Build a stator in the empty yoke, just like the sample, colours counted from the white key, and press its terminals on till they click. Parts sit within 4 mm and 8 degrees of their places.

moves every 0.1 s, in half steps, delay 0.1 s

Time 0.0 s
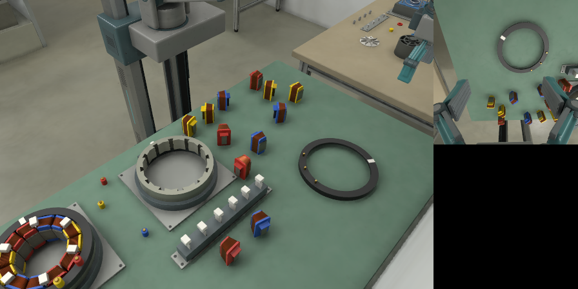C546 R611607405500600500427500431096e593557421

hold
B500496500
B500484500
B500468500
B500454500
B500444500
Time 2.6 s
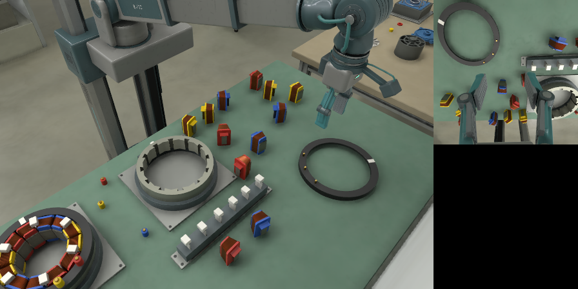C546 R558619383500600500428500431051e544567399

R376576547
R376576547
R378580546
R384588546
R395602540
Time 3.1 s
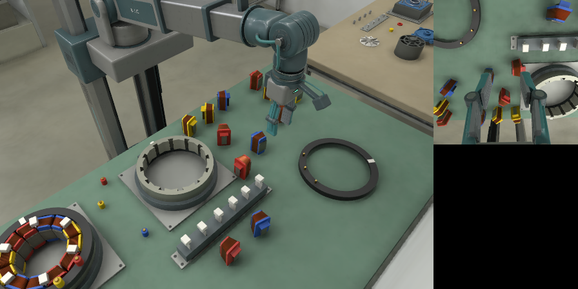C546 R534635392500600500428500431042e520581409

R412614534
R432626526
R453628517
R474610511
R487584505
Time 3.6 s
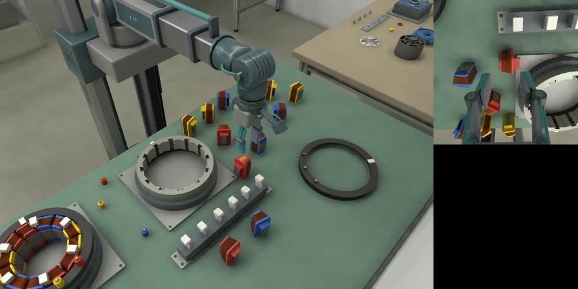C546 R519658398500600500428500431042e504601417

R495550503
hold
R500508500500498500500
hold
R500500500
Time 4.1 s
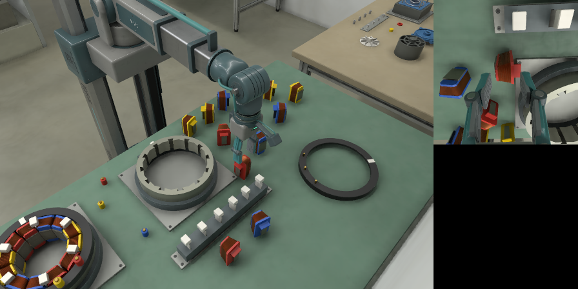C546 R518667398500600500428500431042e502610418

hold
R499506503
R499518503
R498528505
R499534503
R499528503
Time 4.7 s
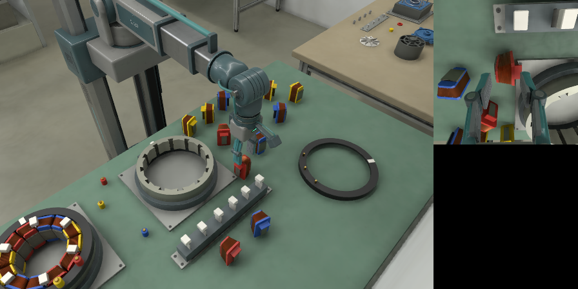C546 R517669399500600500428500430042e502612418

hold
R500508500
hold
hold
R500500500500498500460
hold
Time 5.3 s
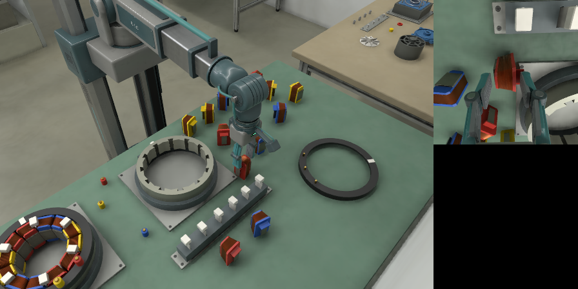C546 R517672399500600500428500430042e502615418

hold
hold
hold
hold
R500496500
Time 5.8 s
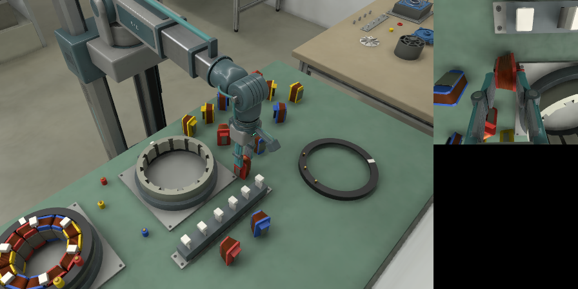C546 R517672399500600500429500430029e502615418

R500480500
R497454499500502500500
R489416501500508500500
R479388504500516500500
R462384508500528500500
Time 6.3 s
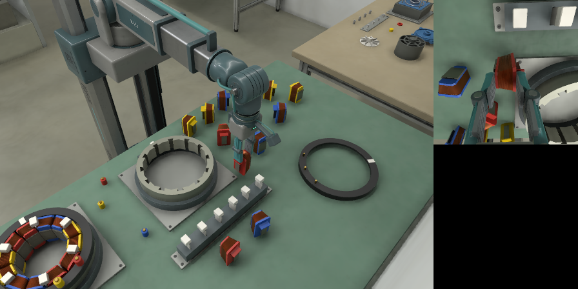C546 R517665399500600500427500431029e501611418

R446400509500540500500
R436430510500548500500
R431452510500552500500
R429468511500554500500
R430472513500554500500
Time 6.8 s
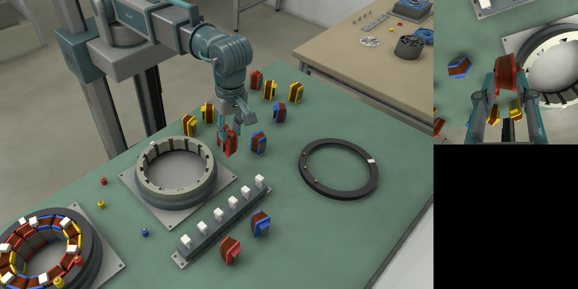C546 R506648401500600500411500455029e492596420

R430474513500554500500
R432474512500552500500
R437476509501546502500
R444478508501540502500
R450482508501538502500
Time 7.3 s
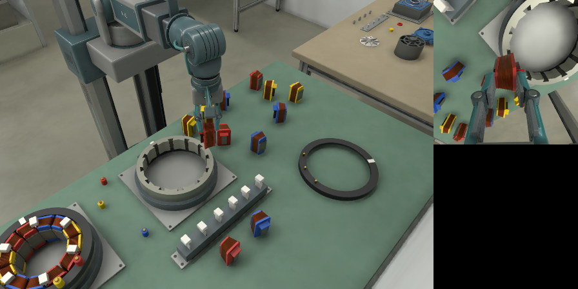C546 R492644403500600500401500488029e480592424

R446480509500540500500
R440476510500546500500
R434474511500550500500
R432474512500552500500
R430474513498552501500
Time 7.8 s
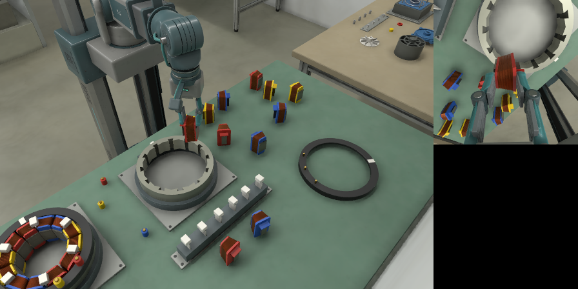C546 R481640405500600500402500519029e471589426

R430474513498552501500
R429474511500552500500
R429478511500552500500
R429498511501554502500
R432524512501552502500
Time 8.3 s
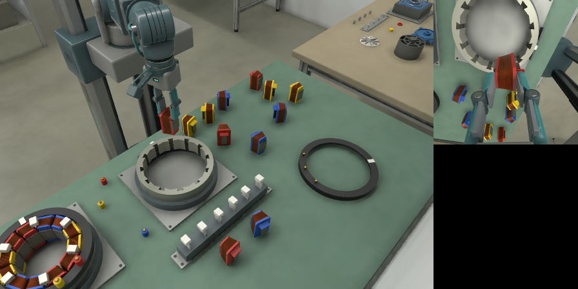C546 R467635407501600500415501552029e459585429

R442564509501544502500
R458594506500532500500
R475596504500520500500
R488580504
R495548503
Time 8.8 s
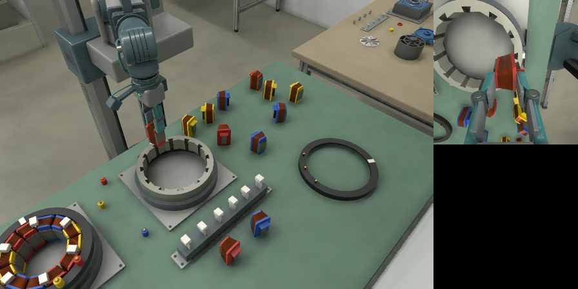C546 R458649408500600500430500572029e450595431

hold
hold
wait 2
R501508502
R501518502
R501524502
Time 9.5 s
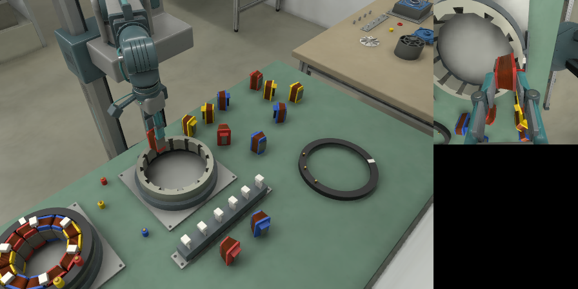C546 R457654409500600500431500573029e449601432

R499524503
R498524501
R498524501
R500524500
R500524500
